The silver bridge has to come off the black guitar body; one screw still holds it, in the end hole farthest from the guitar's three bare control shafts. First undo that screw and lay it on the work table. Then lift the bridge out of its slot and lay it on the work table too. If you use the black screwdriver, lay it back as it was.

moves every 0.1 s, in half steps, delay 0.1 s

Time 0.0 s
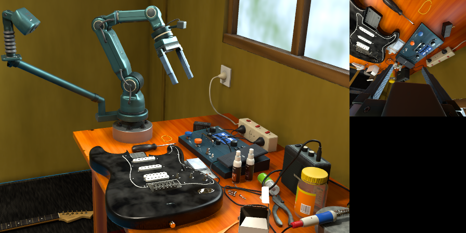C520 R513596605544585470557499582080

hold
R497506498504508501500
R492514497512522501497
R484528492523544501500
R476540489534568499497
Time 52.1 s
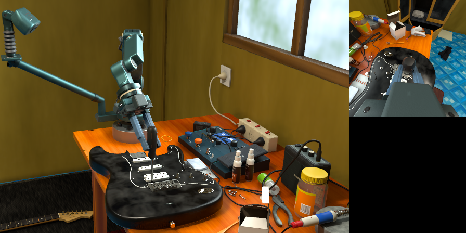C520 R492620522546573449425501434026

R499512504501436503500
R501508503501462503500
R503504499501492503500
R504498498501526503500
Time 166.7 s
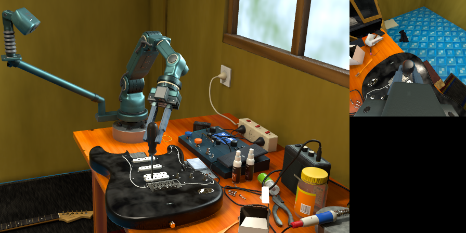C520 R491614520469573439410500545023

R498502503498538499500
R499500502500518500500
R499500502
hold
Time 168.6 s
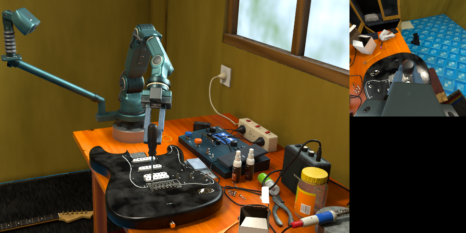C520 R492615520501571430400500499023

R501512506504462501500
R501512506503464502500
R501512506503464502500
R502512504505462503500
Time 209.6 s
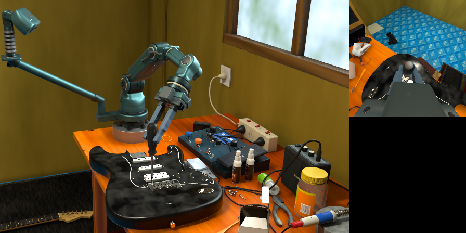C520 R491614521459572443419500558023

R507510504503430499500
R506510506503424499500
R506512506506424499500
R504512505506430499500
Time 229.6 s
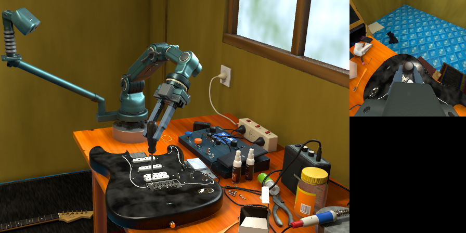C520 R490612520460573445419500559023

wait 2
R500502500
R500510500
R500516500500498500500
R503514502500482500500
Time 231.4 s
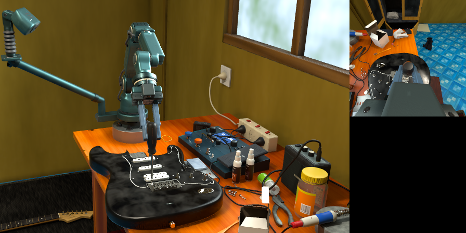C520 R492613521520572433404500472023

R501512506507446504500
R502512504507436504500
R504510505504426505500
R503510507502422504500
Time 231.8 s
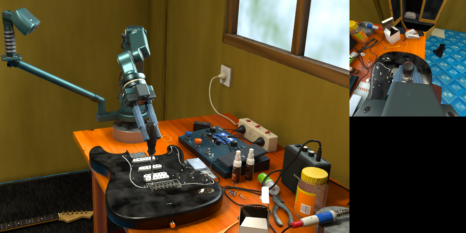C520 R492613521540572444418501443023

R503510507502424504500
R502508504502446504500
R504502501502480504500
R505498496502518504500
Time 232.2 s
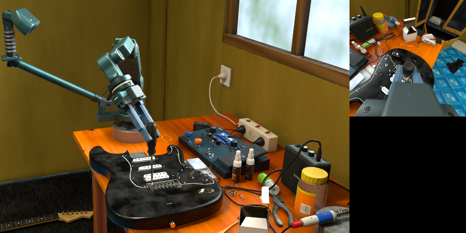C520 R493613521555572459440500420023

R503492495501548503500
R501490496501564503500
R495490497500568500500
R494496498500564500500
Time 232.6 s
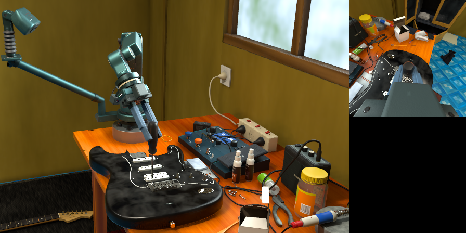C520 R493612520539574445419500442023

R494498498500558500500
R498498499498550499500
R498498499498546499500
R498498499498542499500
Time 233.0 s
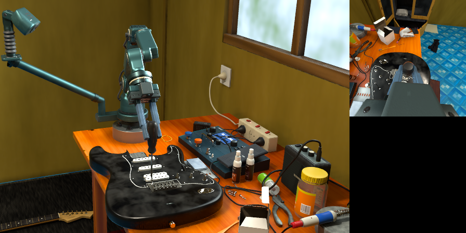C520 R492611520521574436405499469023

R497498501500540500500
R497498501500540500500
R496498499498542499500
R496500499498548499500
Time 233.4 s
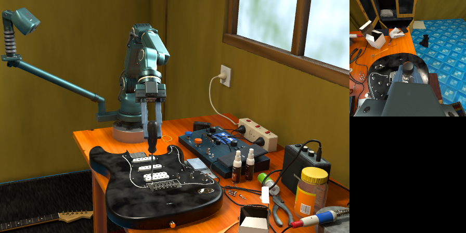C520 R492611520505574433400499491023

R496500499498556499500
R496498499498566499500
R494498501498574499500
R493498500498576499500
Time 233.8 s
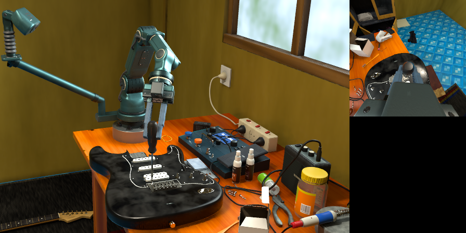C520 R491611520482573434403500525023

R494500501498570499500
R496500502500558500500
R498502503500536500500
hold
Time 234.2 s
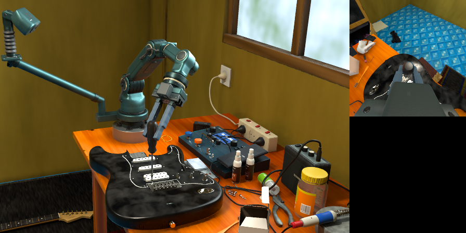C520 R490611520461573444418500557023

R499500502
hold
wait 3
R499502502
R499504502
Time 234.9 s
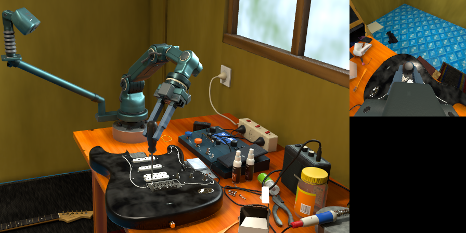C520 R490611520460573445419500559023

R499510502
R500516500500498500500
R504514501500482500500
R506514502503464499500
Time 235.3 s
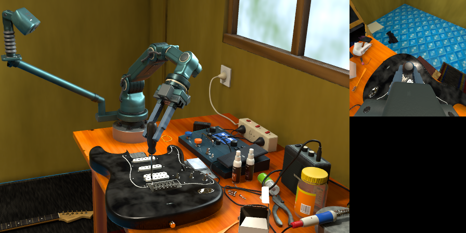C520 R490612521460573444419500558023

R508514503503442499500
R507514504504428498500
R506514506504422498500
R506514506506424499500
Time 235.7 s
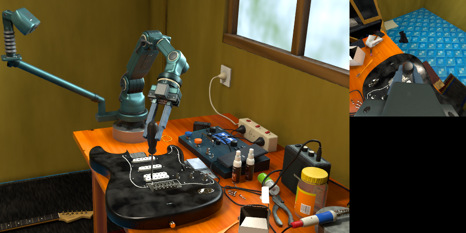C520 R491612520483572433403499525023

R504514508506432499500
R501512506506440499500
R501512506504450501500
R501512506506454502500
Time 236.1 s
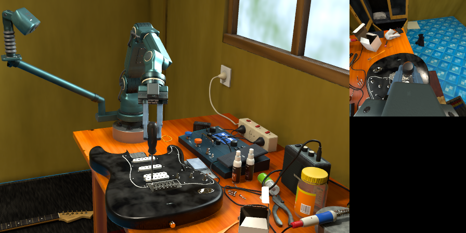C520 R492612521508572431401500489023

R501512506505456503500
R499512504505454503500
R501512506505450503500
R501512506505444503500
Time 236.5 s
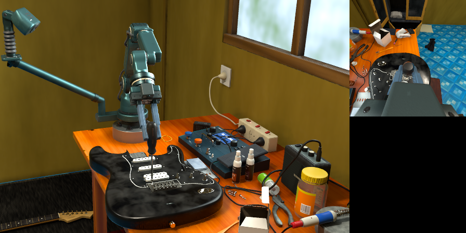C520 R492612521524572435406501465023

R502512504505436503500
R502512504504426505500
R504510505504422505500
R503510507502426504500
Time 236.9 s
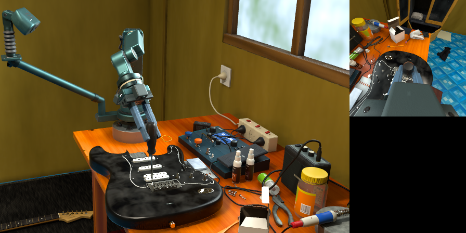C520 R493612521546572449425501434023

R502508504501448506500
R504504501501482506500
R505498496502518504500
R503492495502546504500
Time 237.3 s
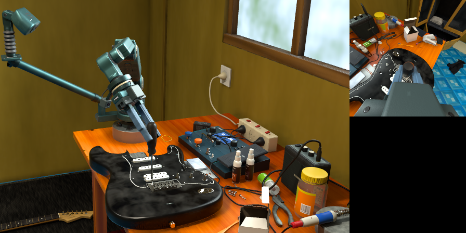C520 R493612521553573458437500422023

R499490494501562503500
R495490497500568500500
R494494498500566500500
R496498499500558500500
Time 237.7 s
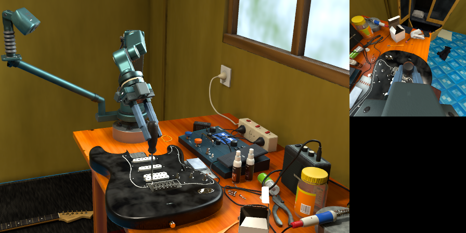C520 R493611520534574442414500449023

R498498499498552499500
R498498499498546499500
R498498499498542499500
R496498499500540500500
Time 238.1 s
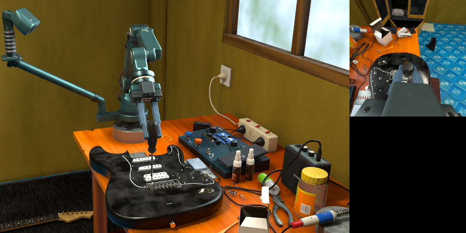C520 R492611520517574435403499475023

R496500499500540500500
R496498499498544499500
R497500501498550499500
R497500501498558499500
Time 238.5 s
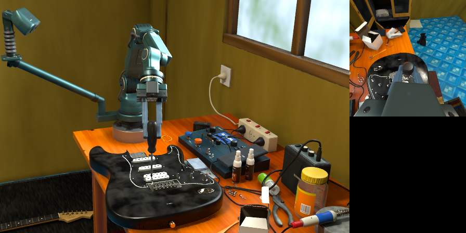C520 R492611520501574433400499498023

R496498499498566499500
R493498500498574499500
R493498500498574499500
R494500501498570499500
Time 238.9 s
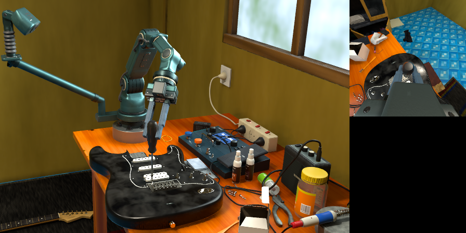C520 R491611520475574437407500537023

R496500502500556500500
R498502503500536500500
hold
hold
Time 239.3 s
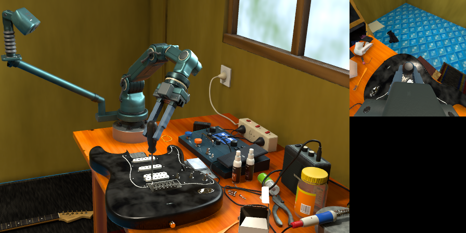C520 R490611520460574446419500559023

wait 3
R501500503
hold
R501502503
R500510500
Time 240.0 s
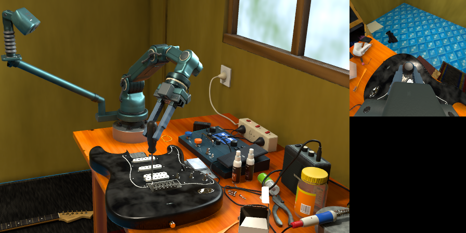C520 R490611521460574446419500559023

R500516500500496500500
R502514501500482500500
R505510503502464501500
R507510504503444499500
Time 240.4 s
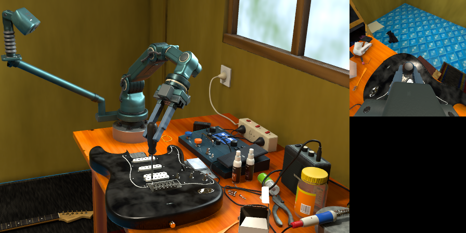C520 R491612521463573443416500555023

R507510504503428499500
R506512506504422498500
R506512506506422499500
R503512507506432499500
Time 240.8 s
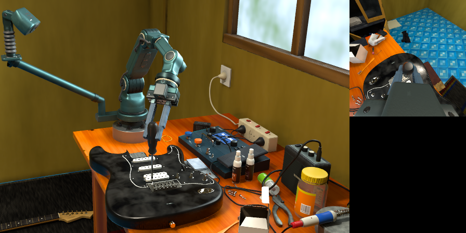C520 R491612521483573433403500525023

R503512507506440499500
R501512506504448501500
R501512506506454502500
R501512506506454502500
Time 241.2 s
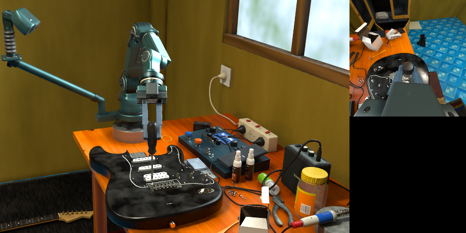C520 R492612521510572432401500486023

R501512506505454503500
R501512506507450504500
R501512506507444504500
R501512506507434504500
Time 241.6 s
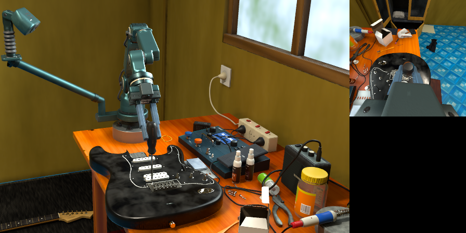C520 R492612521524572435406501465023

R503512507504424505500
R503510507502422504500
R503510507502428504500
R502508504502450504500
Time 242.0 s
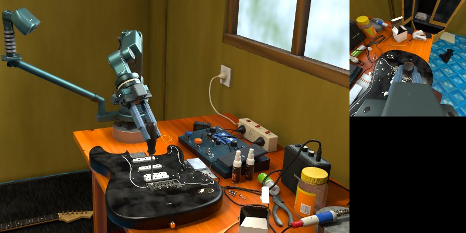C520 R493612521549573452429501429023

R504504501501482506500
R507498497502518504500
R503492495502546504500
R499490494501562503500
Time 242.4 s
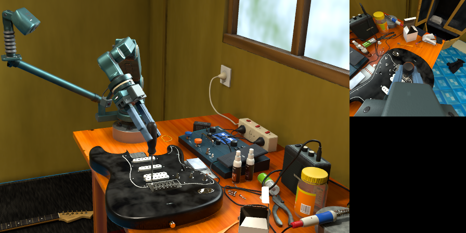C520 R493612521551574456435500424023

R495492497500568500500
R494496498500566500500
R496498499500558500500
R498496499500552500500
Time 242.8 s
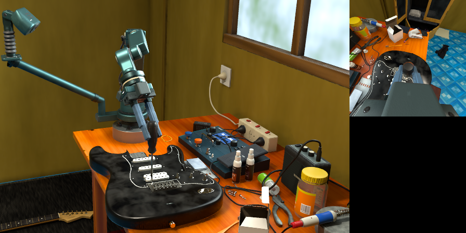C520 R493611520534575443414500449023

R498498499498546499500
R498498499498542499500
R498500499498540499500
R497498501500542500500
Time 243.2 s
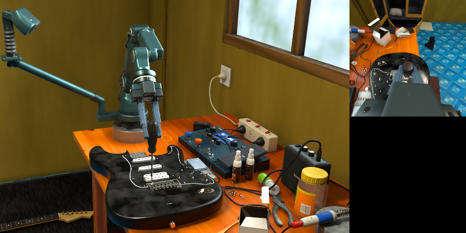C520 R492611520515574435403499477023

R496498499498544499500
R496498499500550500500
R496500499498558499500
R496498499498568499500
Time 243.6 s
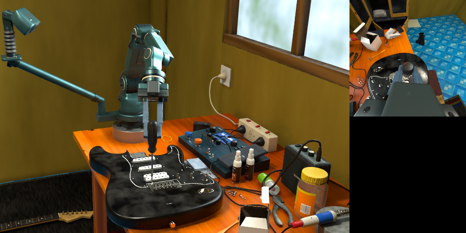C520 R492611520500574433400499499023

R493498500498574499500
R494498501498574499500
R493500503498568499500
R495502504498554499500
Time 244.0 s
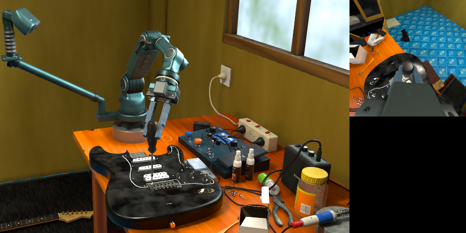C520 R491611520472574439409500542023

R498502503500534500500
hold
hold
R500500500
